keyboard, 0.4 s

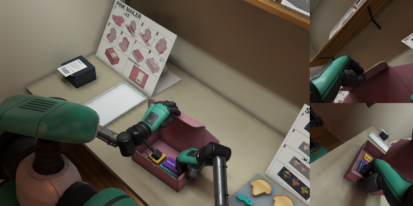R 107 1195 915, -1 100 0, -75 0 66, 5, tips 15 37 124, 21 57 125, 4 58 125, -13 57 122, -28 57 109. L 70 1006 1026, 57 56 61, -37 83 -41, 0, tips 15 -42 124, 21 -55 125, 4 -55 126, -12 -55 122, -27 -55 109. Base. Camera 1250, 0 68 73, 100 0 0

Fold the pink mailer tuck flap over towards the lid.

R> x5 thumb 1 -2 1 index 0 1 0 little 0 -1 -1 L> a1 f31 s1 i11 l11 index 0 0 -1 middle 1 1 -1 little 0 -1 1
